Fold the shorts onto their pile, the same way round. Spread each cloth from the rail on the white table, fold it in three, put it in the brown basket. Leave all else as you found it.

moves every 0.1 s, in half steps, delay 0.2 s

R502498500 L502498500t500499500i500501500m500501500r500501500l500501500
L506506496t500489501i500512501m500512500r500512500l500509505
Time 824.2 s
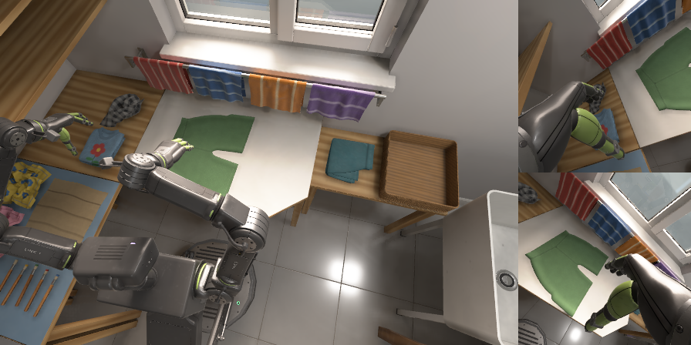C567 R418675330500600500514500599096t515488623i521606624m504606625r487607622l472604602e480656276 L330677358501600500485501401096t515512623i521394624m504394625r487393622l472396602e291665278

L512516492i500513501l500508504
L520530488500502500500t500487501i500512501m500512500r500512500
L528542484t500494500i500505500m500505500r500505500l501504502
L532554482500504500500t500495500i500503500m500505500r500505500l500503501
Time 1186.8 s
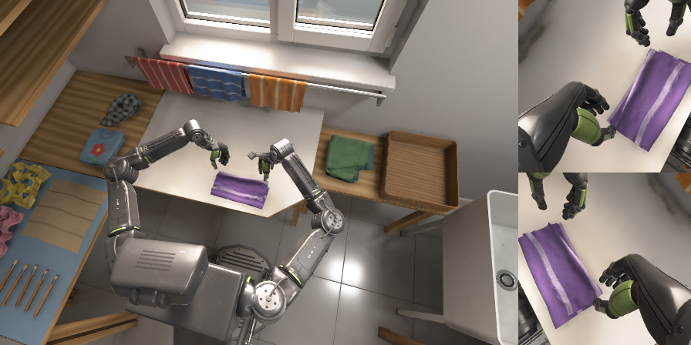C567 R481750346488587451469543585030t515524624i521569626m504570625r487570621l472572610e536715287 L433749360488587451434457439030t515476624i521430625m504431625r488430621l472428609e356698329

hold
hold
hold
hold
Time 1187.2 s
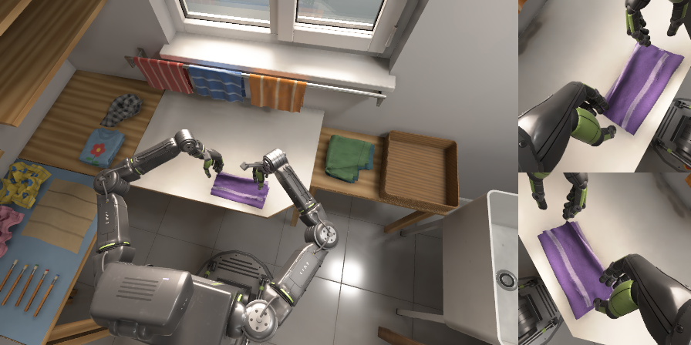C567 R479750341488587452469543585030t515524624i521569626m504570625r487570621l472572610e533715283 L430749356488587452434457439030t515476624i521430625m504431625r488430621l472428609e355699325

hold
hold
hold
hold
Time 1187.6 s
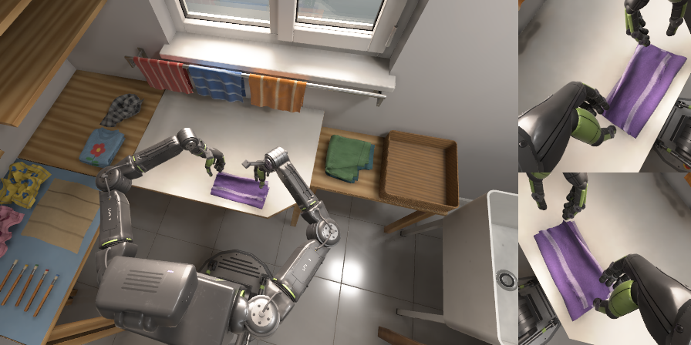C567 R479749341488587452469543585030t515524624i521569626m504570625r487570621l472572610e534715283 L430748355488587452434457439030t515476624i521430625m504431625r488430621l472428609e354698325

hold
R502496498502494500500 L500496496502506500500
R502494496504488500500 L499492494504512498500
R501492494506482499500 L501490494506518495500
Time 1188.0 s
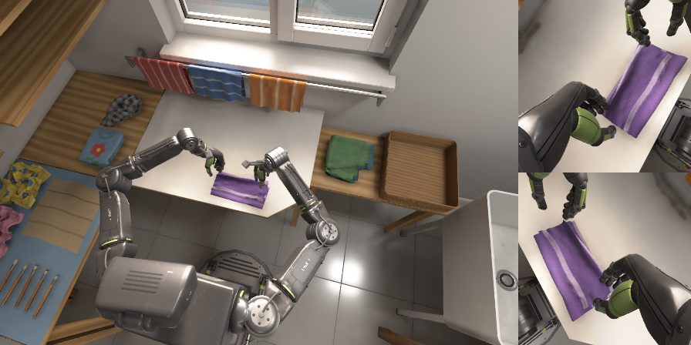C567 R479750341489587452468543584030t515524624i521569626m504570625r487570621l472572610e534715283 L430749356487587452433457440030t515476624i521430625m504431625r488430621l472428609e354698325

R503490494508476501500 L501492494508524495500
R506490495510472501500 L501492492508528495500
R504492496512470499500 L501490492508530495500
R503492494512468499500 L501490492510532495500
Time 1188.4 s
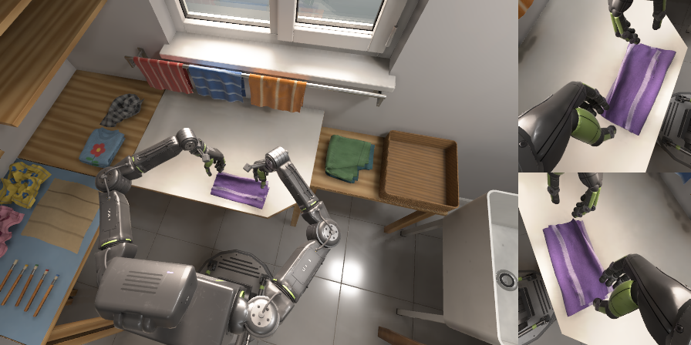C567 R480748341496590456453538580030t515524624i521569626m504570625r487570621l472572610e534714283 L430747355483590459422462450030t515476624i521430625m504431625r488430621l472428609e354699325

R503490494510468501500 L501492490510532495500
R503492494510468501500 L501492490510532495500
R503494494510468499500 L501492492508532495500
R503494494510468499500 L501494492508532495500
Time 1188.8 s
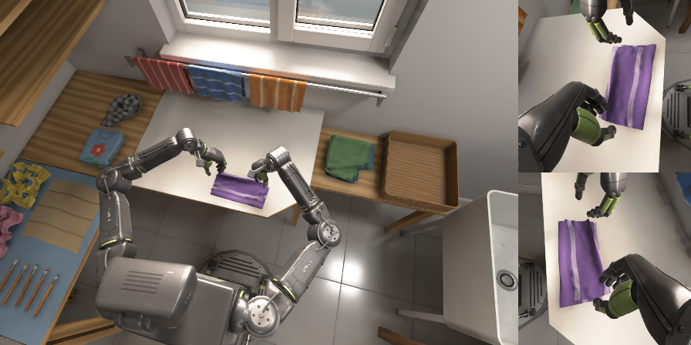C567 R482747340506593464435532569030t515524624i521569626m504570625r487570621l472572610e535714282 L430746354478593471410469469030t515476624i521430625m504431625r488430621l472428609e354699325

R501492494510468501500 L501494492510532495500
R501494492512470501500 L499494492510532495500e500498500
R501496492512470499500 L499494490510532495500e500498500
R501496494510468499500 L501494490510532495500
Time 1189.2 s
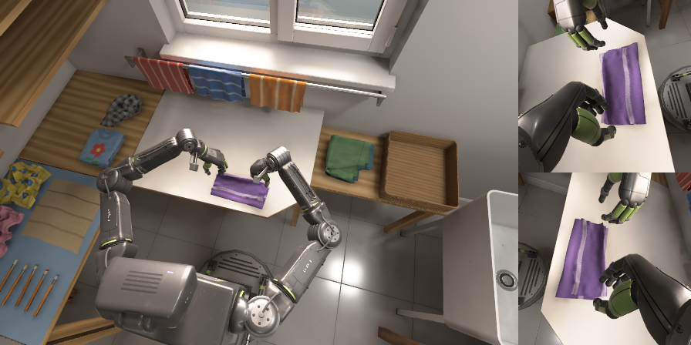C567 R482746340514596474420526553030t515524624i521569626m504570625r487570621l472572610e535714282 L430745353475595483404473490030t515476624i521430625m504431625r488430621l472428609e354700325

R501496494510468501500 L499496492508532495500
R501496494510468501500 L499498492508530495500
R501498492510468499500 L501498492508532495500
R499498492510468499500 L499496492510532495500
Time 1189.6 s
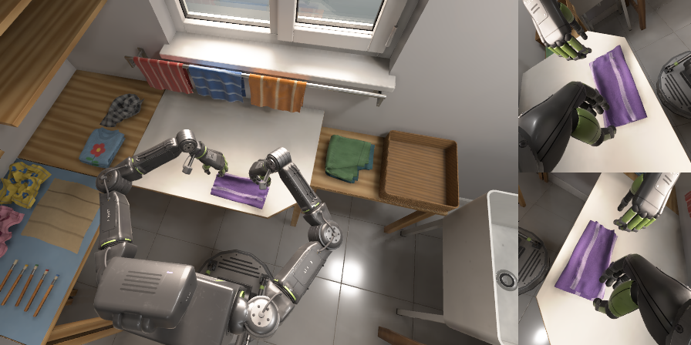C567 R483746339519597486409523534030t515524624i521569626m504570625r487570621l472572610e536714281 L431745352476597496403477512030t515476624i521430625m504431625r488430621l472428609e354701324

R499498494510468499500 L499496492510532495500
R499498494508468497500 L499498492508532499500
R497498494505468493500 L501500492506532503500
R497500494505470489500 L503500492507530505500e519492506
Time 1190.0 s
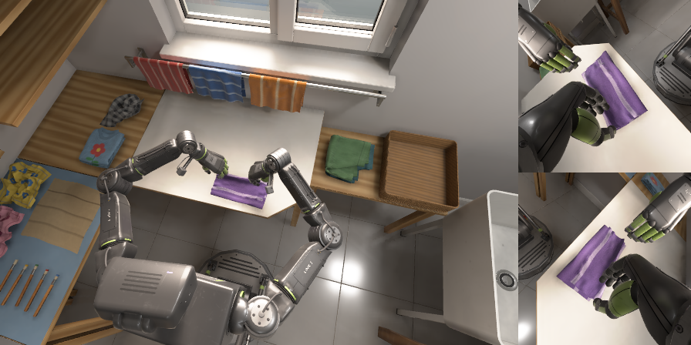C567 R483746338522598498403522512030t515524624i521569626m504570625r487570621l472572610e535715282 L431744351479598508409478534030t515476624i521430625m504431625r488430621l472428609e354702325

R495500494505470489500 L503500492509532507500e519488506
R495502492503468490500 L501500494509532509500
R495502494503468490500 L501502492507532509500
R495502494503468490500e489490511 L501504492507532507500
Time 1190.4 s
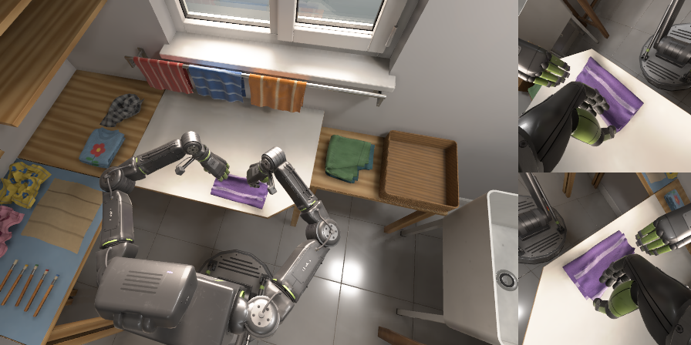C567 R483746338529596507405529490030t515524624i521569626m504570625r487570621l472572610e533714284 L431745350478596519421471553030t515476624i521430625m504431625r488430621l472428609e358700326

R495504494503468490500 L499504494509532507500
R495506492505468487500 L501504494509532507500
R495506492505468489500 L501504492509532507500
R495506492503468490500 L501506492509532507500
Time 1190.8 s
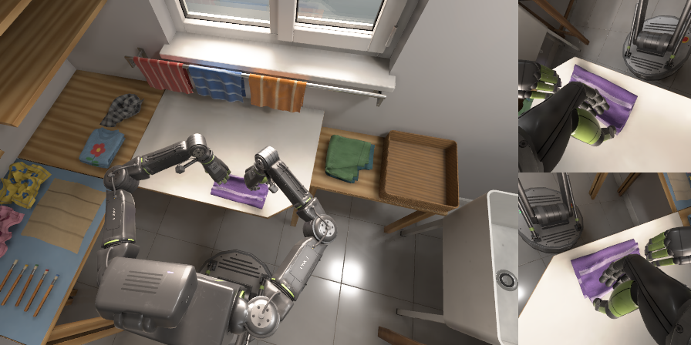C567 R482747338533593515412536470030t515524624i521569626m504570625r487570621l472572610e531712286 L431746350478593529435464567030t515476624i521430625m504431625r488430621l472428609e360700326

R495506494503468490500 L501508492507532507500
R495506494503468490500 L501508492507532507500
R495506492505470489500 L499508492509530507500e512492503
R495508492505470489500 L499506492509530507500
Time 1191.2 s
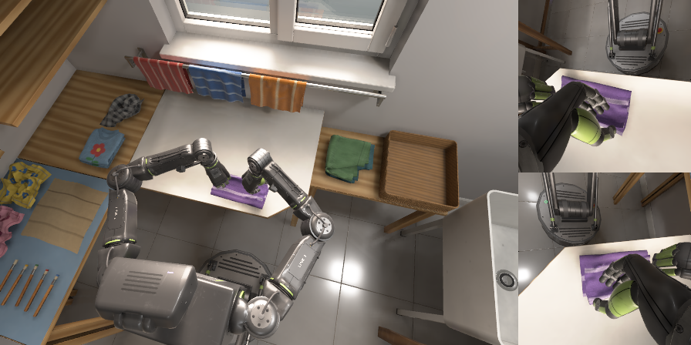C567 R481749337535590528427544449030t515524624i521569626m504570625r487570621l472572610e529712288 L432748349482590541458456579030t515476624i521430625m504431625r488430621l472428609e364700327

R495508492505468489500 L499506492509532507500
R497508492507468491500 L499508492511532505500
R497510490509470493500 L499512492512530501500
R497512490511470493500 L499514492512530499500
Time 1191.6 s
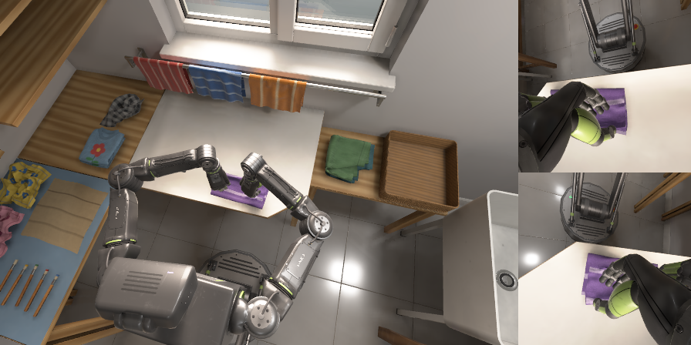C567 R480751336533585540444552435030t515524624i521569626m504570625r487570621l472572610e528712288 L432750348489585551481448583030t515476624i521430625m504431625r488430621l472428609e365699327

R497514490511470493500 L499514492512532501500
R499516490512468495500e513500491 L499516492512532501500
R499518490512470495500 L497518492512530499500
R499516490509472493500 L497516492512528499500
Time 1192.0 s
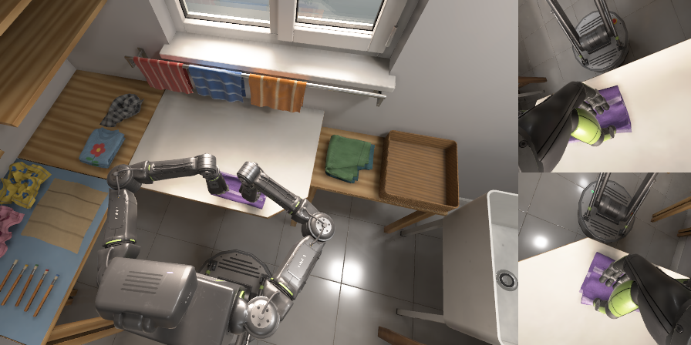C567 R479754335526580554463560429030t515524624i521569626m504570625r487570621l472572610e531713286 L433754347502580560501440580030t515476624i521430625m504431625r488430621l472428609e363700327

R497514492508474495500 L499514492510526501500
R497512494508480497500 L499512494508520501500
R499508494506486497500 L500508496506514499500
R500502496
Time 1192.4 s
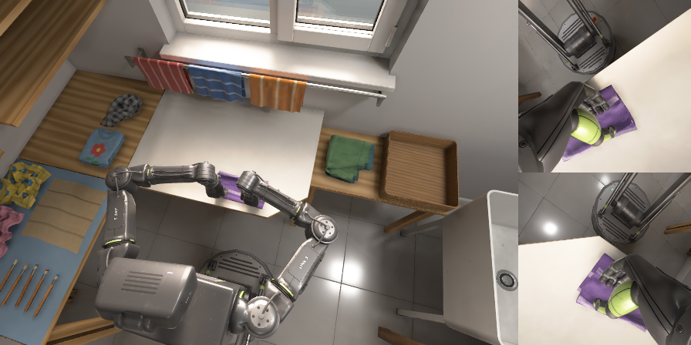C567 R479758334517575564480566428030t515524624i521569626m504570625r487570621l472572610e533714284 L433757346514575565516434573030t515476624i521430625m504431625r488430621l472428609e360702326

hold
hold
L500498498
hold
R502502498 L500502498
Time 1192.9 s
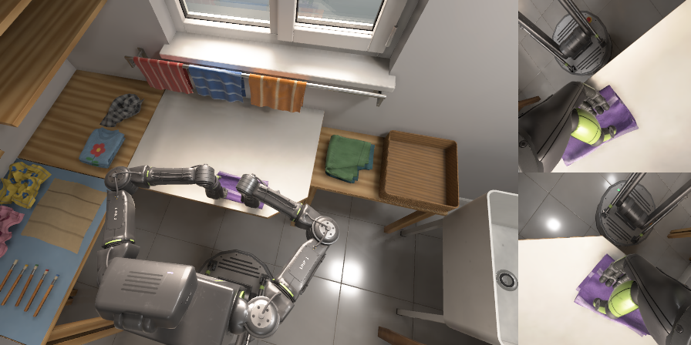C567 R478759334516575565482567428030t515524624i521569626m504570625r487570621l472572610e533714284 L433758346516574565517433572030t515476624i521430625m504431625r488430621l472428609e360702326

R502506498 L498506498
R500510498 L498510498
R500510498 L500510496
R500508496 L500508496
R499506494 L497506494
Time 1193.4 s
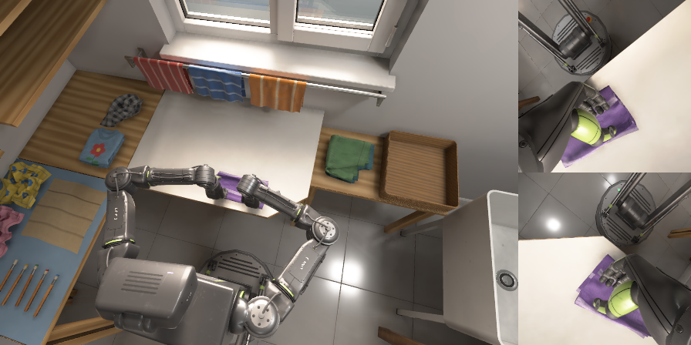C567 R479760334516575565482567428030t515524624i521569626m504570625r487570621l472572610e533715283 L433760346516574565517433572030t515476624i521430625m504431625r488430621l472428609e360703326

R497504490 L497502488
R495500484 L497500484
R494498482 L495498484
R496498482 L494498482e500490500
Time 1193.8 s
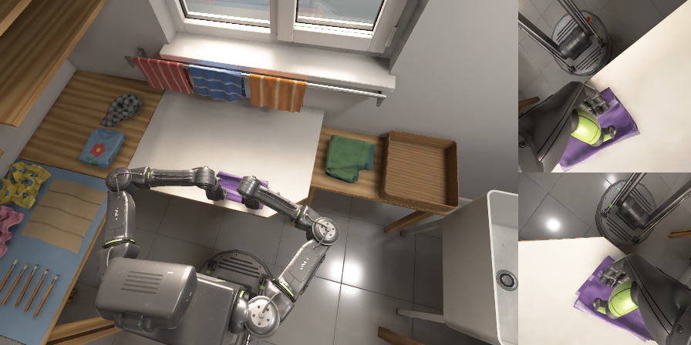C567 R478762332516575565482567428030t515524624i521569626m504570625r487570621l472572610e534716283 L432761344516574565517433572030t515476624i521430625m504431625r488430621l472428609e359704326

R497498484 L497498484e500492500
R497498486 L497498486
R497498490 L497498490
R497500492 L497498492
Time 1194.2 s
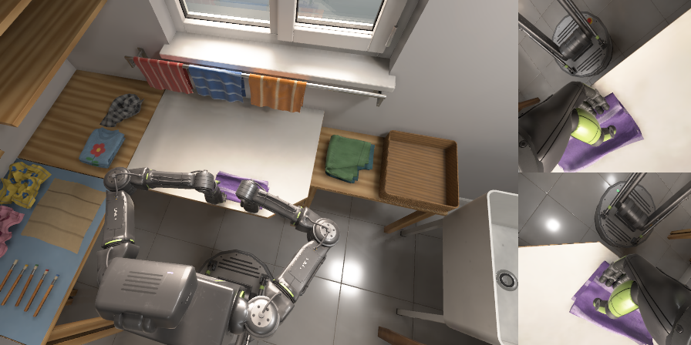C567 R478762329516574565482567428030t515524624i521569626m504570625r487570621l472572610e534716282 L431761341516574565517433572030t515476624i521430625m504431625r488430621l472428609e358703326

hold
hold
hold
R502494500 L500496500
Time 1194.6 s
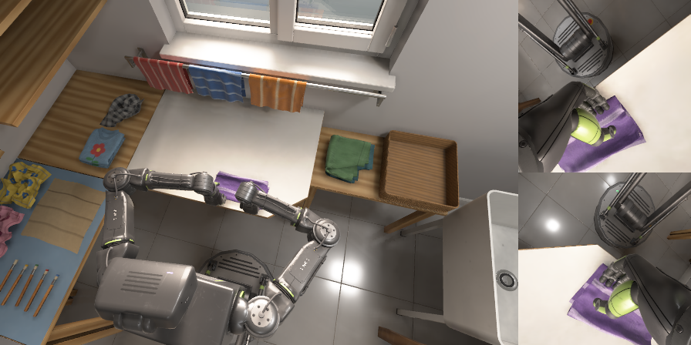C567 R477762328516574565482567428030t515524624i521569626m504570625r487570621l472572610e534716282 L431761340516574565517433572030t515476624i521430625m504431625r488430621l472428609e358703326

R502490502502498500500 L502492504
R501488506 L503488506
R501488510 L503488508500502502500
R503490512 L503492514
R503494514 L505496516
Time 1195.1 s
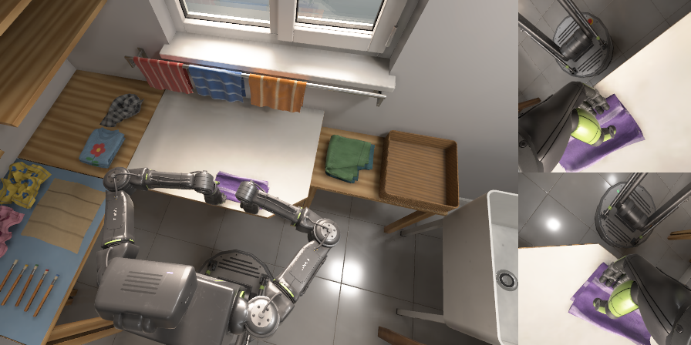C567 R478761329515574565483567428030t515524624i521569626m504570625r487570621l472572610e534715282 L431759341516574565517433572030t515476624i521430625m504431625r488430621l472428609e359702326

R503498514 L505498516
R503500514 L505500516
R503504510 L503504512
R501506506 L501506506
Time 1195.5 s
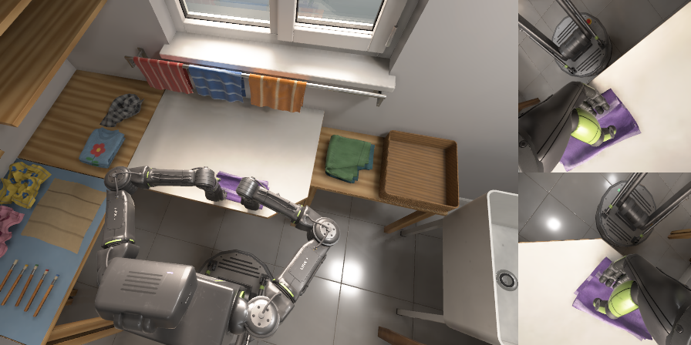C567 R478760332515574565483567428030t515524624i521569626m504570625r487570621l472572610e534715283 L433759345516575565518433572030t515476624i521430625m504431625r488430621l472428609e360702326

R500506502 L500506502
R500506498 L500506500
R500504498 L500504498
hold
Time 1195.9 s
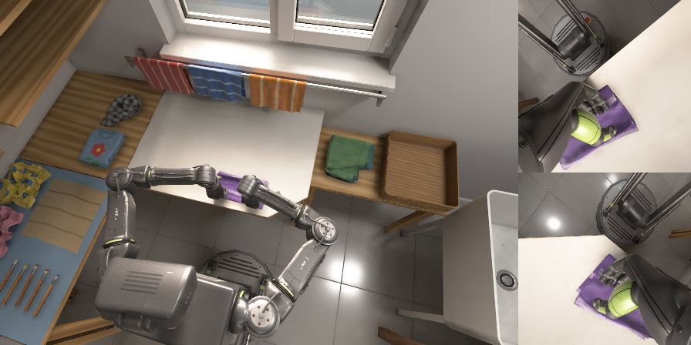C567 R479761334515574565483567428030t515524624i521569626m504570625r487570621l472572610e533716283 L433761347516575565518433572030t515476624i521430625m504431625r488430621l472428609e361703326

hold
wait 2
R500500498
L500500498
R500500498
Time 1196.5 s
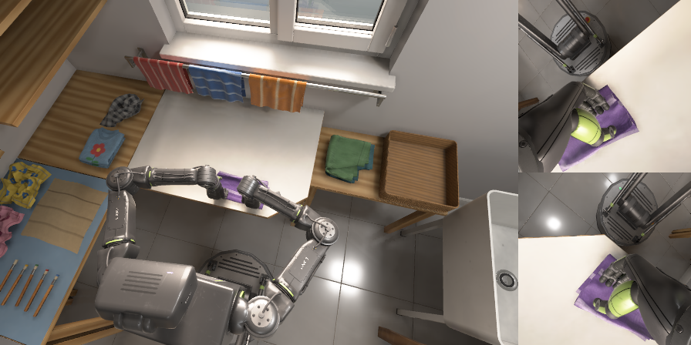C567 R479762334515574565483567428030t515524624i521569626m504569625r487570621l472572610e533716283 L433761347516575565518433572030t515476624i521430625m504431625r488430621l472428609e361703326

R500500498 L500500498
R502502498 L500500498
hold
R500500498 L500500498
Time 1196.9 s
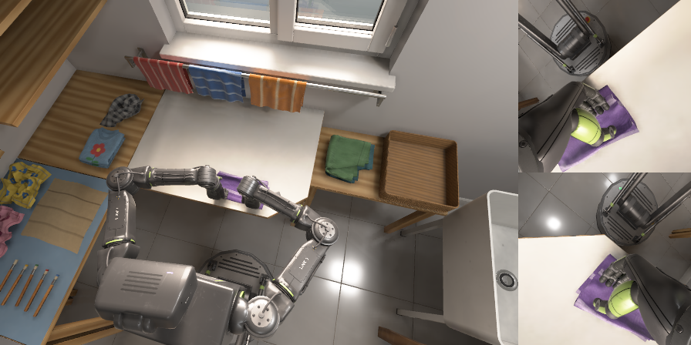C567 R479763334515574565483567428030t515524624i521569626m504569625r487570621l472572610e533716283 L433762347516575565518433572030t515476624i521430625m504431625r488430621l472428609e361703326

R498500496 L498502496
R497500492m499501500 L497500492
R497500490 L497498490
R499500488 L497498488m500497501
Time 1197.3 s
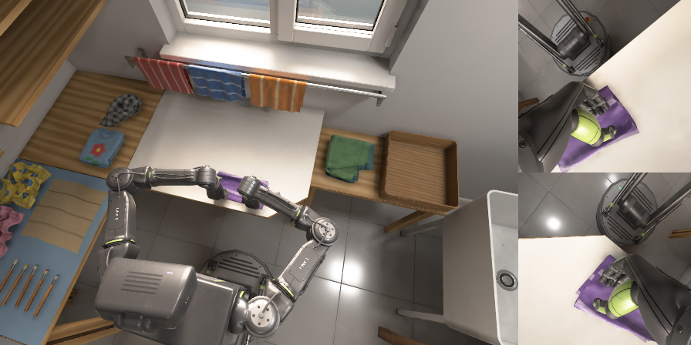C567 R479763334515574565483567428029t515524624i521569626m504568625r487570621l472572610e533716283 L433762346516575565518433572029t515476624i521430625m504432625r488430621l472428609e360703326

R497500488m500503501 L497500488
R497500488 L497500488
R497500488 L497500488m499497501
R497500488 L497500488
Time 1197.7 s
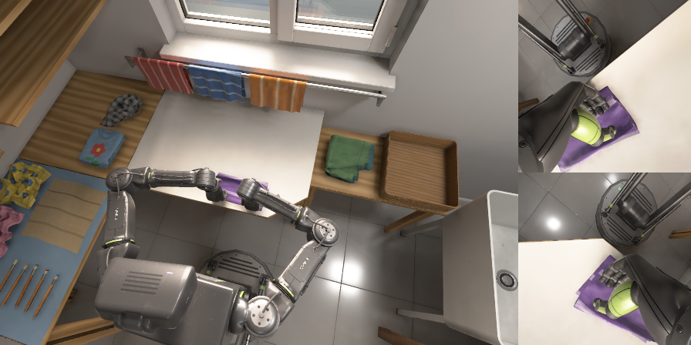C567 R478763331515574566483567428029t515524624i521569626m504568625r487570621l472572610e534717282 L432762344516575565518433572030t515476624i521430625m504432625r488430621l472428609e360704326

R499500490m500504501 L499500490
R499500494 Lm500496501
hold
hold
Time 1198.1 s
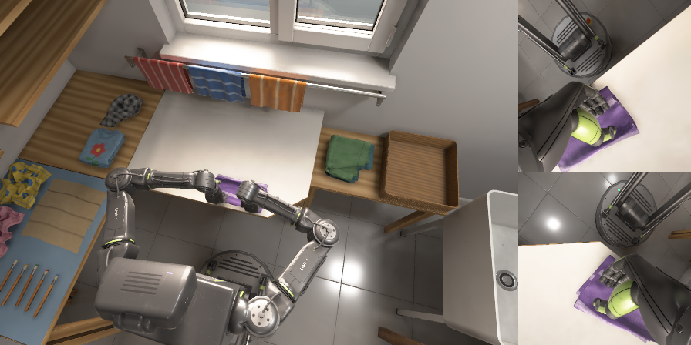C567 R478763330515574565483567428030t515524624i521569626m504568625r487570621l472572610e534717282 L432762342516575565518433572030t515476624i521430625m504432625r488430621l472428609e359704326

Rm501505501
Lm500495501
hold
Rm500505501
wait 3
R500498498 L500498498
R500498496 L500498496m501495502
R499498494m499505501 L497498494
R499500492 L497498492
R497500492 L497498492
R497500492m500503501 L499500492m500497500
